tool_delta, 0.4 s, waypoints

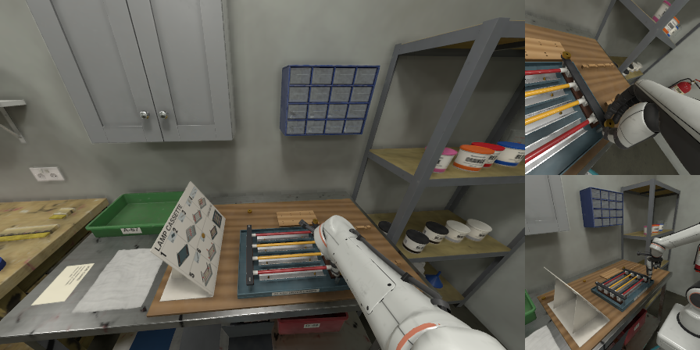R 275 575 391, 1 100 1, 83 -1 56, 17, tips 23 46 177, 34 84 178, 9 85 177, -15 61 80, -31 59 72. Base. Head -5 28. Camera 680, 0 46 89, 100 0 0

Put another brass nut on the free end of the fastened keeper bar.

R500500500500500500505t500497500i500503500m500503500r500500500l501500501 B500500500
